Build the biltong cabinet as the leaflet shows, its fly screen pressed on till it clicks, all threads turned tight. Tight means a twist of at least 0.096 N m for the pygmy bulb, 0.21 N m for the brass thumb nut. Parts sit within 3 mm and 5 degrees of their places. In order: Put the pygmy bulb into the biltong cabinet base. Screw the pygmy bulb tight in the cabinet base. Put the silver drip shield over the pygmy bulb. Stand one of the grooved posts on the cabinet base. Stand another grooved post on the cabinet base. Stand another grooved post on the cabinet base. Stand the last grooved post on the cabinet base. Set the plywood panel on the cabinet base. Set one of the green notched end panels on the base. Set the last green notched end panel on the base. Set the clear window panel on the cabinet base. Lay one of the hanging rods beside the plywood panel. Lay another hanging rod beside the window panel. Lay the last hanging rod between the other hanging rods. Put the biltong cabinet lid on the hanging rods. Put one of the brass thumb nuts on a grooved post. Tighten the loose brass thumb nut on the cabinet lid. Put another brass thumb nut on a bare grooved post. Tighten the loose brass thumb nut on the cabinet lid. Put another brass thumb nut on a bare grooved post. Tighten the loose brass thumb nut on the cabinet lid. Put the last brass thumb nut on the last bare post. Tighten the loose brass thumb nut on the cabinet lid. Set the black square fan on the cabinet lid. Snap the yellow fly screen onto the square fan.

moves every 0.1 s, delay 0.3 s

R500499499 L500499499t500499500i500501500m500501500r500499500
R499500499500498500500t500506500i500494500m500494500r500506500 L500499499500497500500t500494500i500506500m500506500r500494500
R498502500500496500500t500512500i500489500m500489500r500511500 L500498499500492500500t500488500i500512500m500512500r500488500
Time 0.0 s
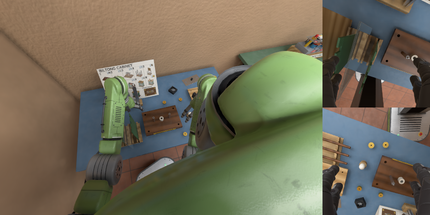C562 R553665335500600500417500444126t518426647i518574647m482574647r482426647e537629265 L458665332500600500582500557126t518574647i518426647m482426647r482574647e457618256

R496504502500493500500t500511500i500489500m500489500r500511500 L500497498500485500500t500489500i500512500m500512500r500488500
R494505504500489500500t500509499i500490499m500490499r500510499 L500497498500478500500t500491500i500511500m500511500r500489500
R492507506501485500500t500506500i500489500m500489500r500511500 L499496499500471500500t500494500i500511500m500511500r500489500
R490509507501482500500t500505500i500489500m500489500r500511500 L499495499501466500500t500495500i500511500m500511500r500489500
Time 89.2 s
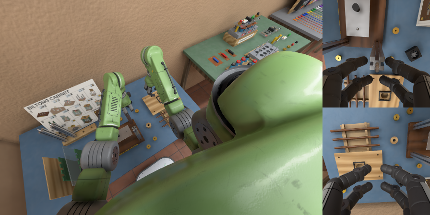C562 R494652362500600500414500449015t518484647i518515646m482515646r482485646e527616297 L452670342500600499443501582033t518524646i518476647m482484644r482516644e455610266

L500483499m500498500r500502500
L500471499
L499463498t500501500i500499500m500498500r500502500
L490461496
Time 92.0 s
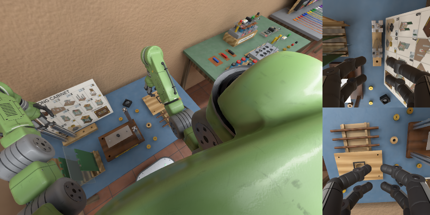C562 R495652362500600500414500449015t518484647i518515646m482515646r482485646e527616297 L354656316500600500448500586036t518526647i518474647m482474646r482526646e410593263

L501500500
L500507500500498500500
L500515500500497500500
L500519500500497500500
L500519500
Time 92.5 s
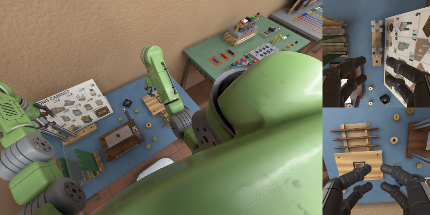C562 R494652362500600500414500449015t518484647i518515646m482515646r482485646e527616297 L354656316500600500448500586036t518526647i518474647m482474646r482526646e410593263

L501519500501499501500
L501519499t500497500i500503500m500502500r500498500
L501516499t500492500i500509500m500508500r500492500
L501510499500500500500t500493500i500506500m500506500r500494500
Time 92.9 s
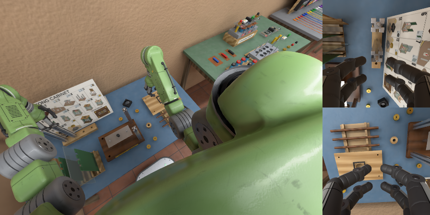C562 R494652362500600500414500449015t518484647i518515646m482515646r482485646e527616297 L353663316500600499445501584036t518526647i518474647m482474646r482526646e409596263

L501505499t500491497i500513495m500513496r500487496
Lt500499500i500502500m500501500r500499500
Lt500501501i500499501m500503501r500497501
Lt500502501i500498501
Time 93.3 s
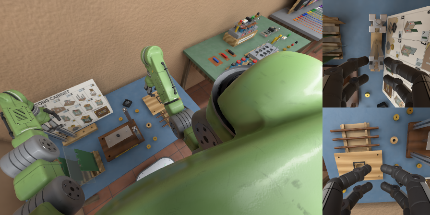C562 R494652362500600500414500449015t518484647i518515646m482515646r482485646e527616297 L353670317500600500445500583024t518520647i518480647m482480646r482520647e409599264

Lt500497499i500505498m500503499r500497499
Lt500482493i500525489m500522490r500478490
Lt500471486i500539478m500536478r500464478
Lt500472485i500539477
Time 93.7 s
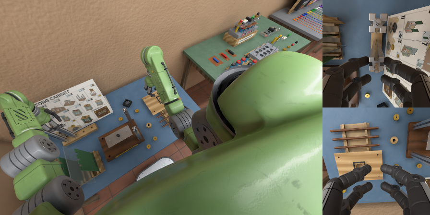C562 R494652362500600500414500449015t518484647i518515646m482515646r482485646e527616297 L353671317500600500445500583023t518519647i518481647m482484647r482516647e409599264

Lt500472485i500539477m500527483r500473483
hold
L502498499t500473486m500526484r500474484
L502497500i500538478
L502497500
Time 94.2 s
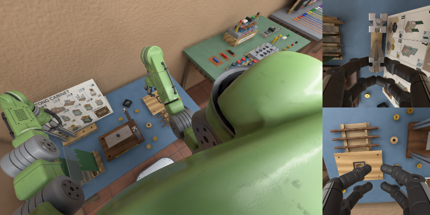C562 R495652362500600500414500449015t518484647i518515646m482515646r482485646e528616297 L353671317500600500445500583016t518516646i518484646m482495642r482505642e410599263

Lt500474487i500537479m500524485r500475485
hold
Lt500475487i500536480r500476485
L501495499
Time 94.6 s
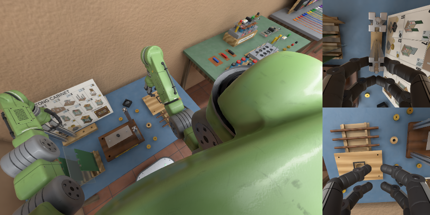C562 R495652362500600500414500449015t518484647i518515646m482515646r482485646e527616297 L354671317500600500445500583016t518516646i518484646m482495642r482505642e410599264

L501489499t500475488i500536481m500523486r500477486
L501482499t500476488i500535481
L502477498
L502476498t500475487i500537479m500524485r500476485
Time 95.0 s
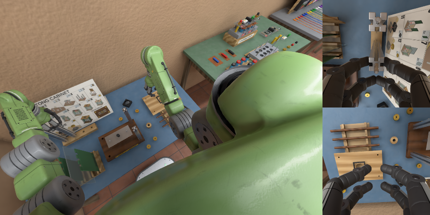C562 R495652362500600500414500449015t518484647i518515646m482515646r482485646e528616297 L354670317500600500445500583016t518516646i518484646m482495642r482505642e410599263

L502481499500498500500t500473487i500538478m500525484r500475484
L502486499500494500500
L502490499500489500500
L503491498500484500500t500474487i500537479m500524485
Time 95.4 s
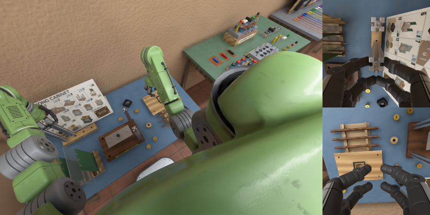C562 R495652362500600500414500449015t518484647i518515646m482515646r482485646e527616297 L354661317500600500445500583016t518516646i518484646m482495642r482505642e410597263

L506493498500480500500t500475488i500536481m500523486r500477486
L509493497500476500500t500476488i500535482m500522487r500478487
L511493497500472500500
L513495496500469500500t500478489i500533482m500520488r500480488
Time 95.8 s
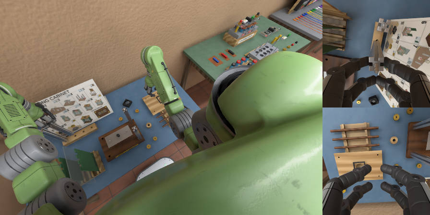C562 R495652362500600500414500449015t518484647i518515646m482515646r482485646e528616297 L355657316500600500430500572016t518516646i518484646m482495642r482505642e411596263

L514496496500468500500i500532483m500520489
L514497496499468500500t500479490m500519489r500481489
L514496497499467500500i500532484
L514496497500467500500
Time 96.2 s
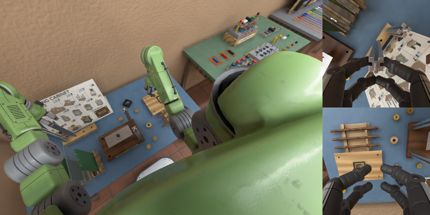C562 R494652362500600500414500449015t518484647i518515646m482515646r482485646e527616297 L359655315499600501407499536017t518516646i518483646m482495642r482505642e414599261

L514496496500467500500
L513495496500469500500
L512495497500471499500
L510496497500474499500
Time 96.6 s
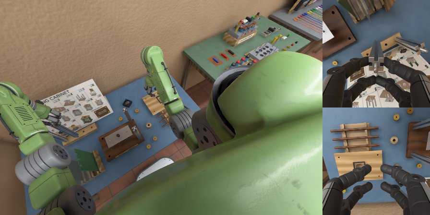C562 R494652362500600500414500449015t518484647i518515646m482515646r482485646e527616297 L364654314499600500401499489017t518516646i518483646m482495642r482505642e418603259

L508496497500479500500i500531484m500518490r500482490
L506497498500485500500
L504497498500491500500
L503498498500495500500
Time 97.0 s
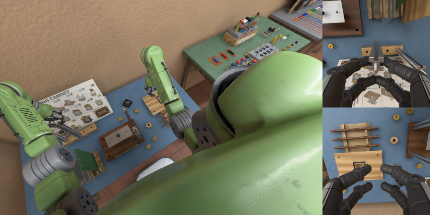C562 R494652362500600500414500449015t518484647i518515646m482515646r482485646e527616297 L369653314500600500413500450017t518516646i518483646m482495642r482505642e420606258

hold
hold
hold
hold
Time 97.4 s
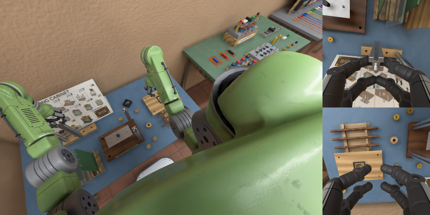C562 R494652362500600500414500449015t518484647i518515646m482515646r482485646e527616297 L370652313499600500421500439017t518516646i518483646m482495642r482505642e421607257

hold
L501499499
hold
L500499499
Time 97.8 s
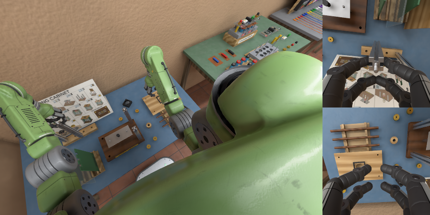C562 R494652362500600500414500449015t518484647i518515646m482515646r482485646e527616297 L370652313499600500421500439017t518516646i518483646m482495642r482505642e422607257

hold
L501499499
B499501500
B497508498
B492521496
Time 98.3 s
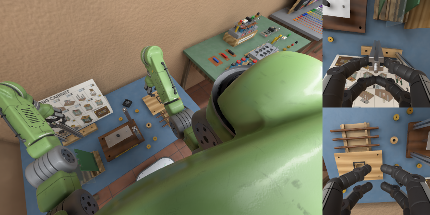C562 R494652362500600500414500449015t518484647i518515646m482515646r482485646e527616297 L370653313500600500420500439017t518516646i518483646m482495642r482505642e421607257

B486536493
B482546491
B480551490
B481550490
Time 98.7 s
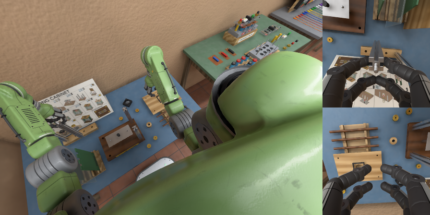C562 R494653361500600500414500449015t518484647i518515646m482515646r482485646e526616295 L369652312499600500420499439017t518516646i518483646m482495642r482505642e420607255

B484543491
L504499505499500500500 B488530494
B494514497
L507498507
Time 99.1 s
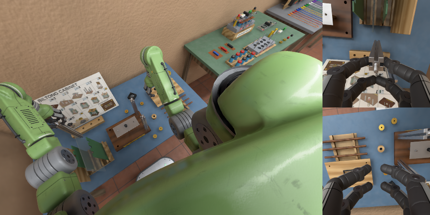C561 R494651362500600501414501449015t518484647i518515646m482515646r482485646e528616298 L370653313500600501421500439017t518516646i518483646m482495642r482505642e422608258

hold
L503498501
hold
hold
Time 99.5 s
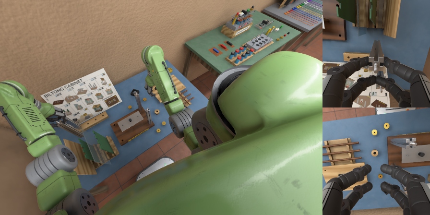C561 R496652364500600500414501449015t518484647i518515646m482515646r482485646e529617300 L371653315500600500420500439017t518516646i518483646m482495642r482505642e423607260

hold
hold
hold
hold
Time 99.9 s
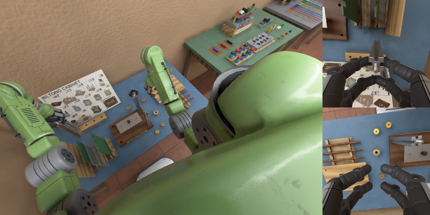C562 R494652361500600500414500449015t518484647i518515646m482515646r482485646e527616296 L370653313500600500421500439017t518516646i518483646m482495642r482505642e421607257

hold
L507499503
L512500506
L519501512
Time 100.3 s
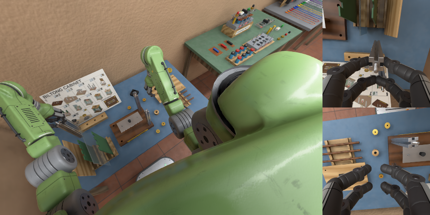C562 R494652362500600500414500449015t518484647i518515646m482515646r482485646e528616297 L370653313500600500421500439017t518516646i518483646m482495642r482505642e421607258

L527502517
L538503518t500480491
L546504515
L550504506
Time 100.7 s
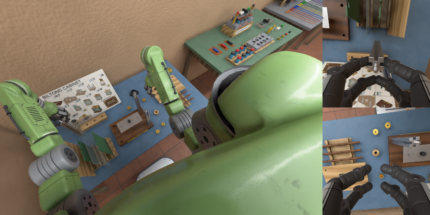C562 R494652362500600500414500449015t518484647i518515646m482515646r482485646e527616297 L374653317500600500421500439017t518516646i518483646m482495642r482505642e423608259

L552505496
L550505488r500483490
L549505484t500480491i500530485m500517491
L547506481r500483491
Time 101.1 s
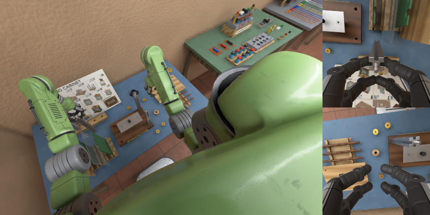C562 R494652362500600500414500449015t518484647i518515646m482515646r482485646e527616297 L392655323499600500420499439017t518516646i518484646m482495642r482505642e432612258

L545508480
L539508481
L534508483
L527507485
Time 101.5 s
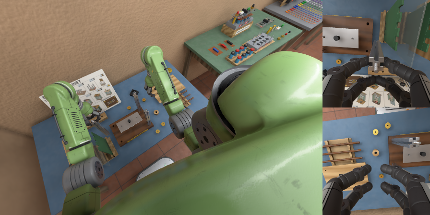C562 R494652362500600500414500449015t518484647i518515646m482515646r482485646e527616297 L413658318499600500421500439017t518516646i518484646m482495643r482505642e444618250

L521506487t500481491i500529485m500516491r500484491
L513503491
L508502495
L504500497
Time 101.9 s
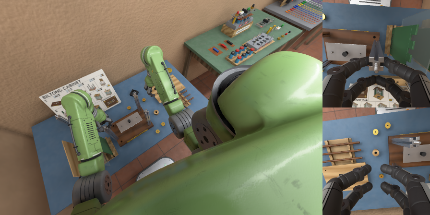C562 R494652362500600500414500449015t518484647i518515646m482515646r482485646e527616297 L428662311499600500421499439017t518516646i518484646m482495643r482505643e450623240

hold
L500499499
hold
hold
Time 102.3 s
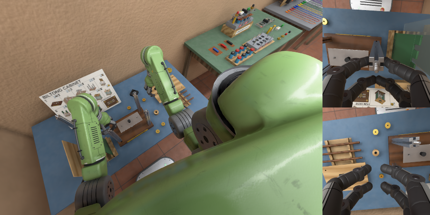C562 R494652362500600500414500449015t518484647i518515646m482515646r482485646e527616298 L432663308500600500421500439017t518516646i518484646m482495643r482505643e452624237

hold
hold
hold
hold
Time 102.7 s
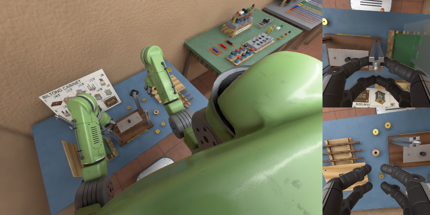C562 R494652362500600500414500449015t518484647i518515646m482515646r482485646e527616297 L432663308500600500421500439017t518516646i518484646m482495643r482505643e452624237

L499500499
hold
L500501499500499500500
L500501499
